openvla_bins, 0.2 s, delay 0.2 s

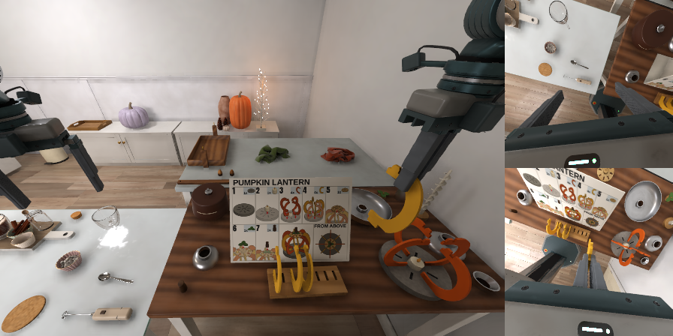R 296 28 343, -1 82 57, 97 -12 19, 5. L -443 59 417, 0 82 57, 91 -23 34, 128. Base. Camera 636, 0 -83 -56

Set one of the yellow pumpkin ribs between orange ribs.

175 129 130 127 111 116 1 128 128 128 128 128 128 255 128 128 128
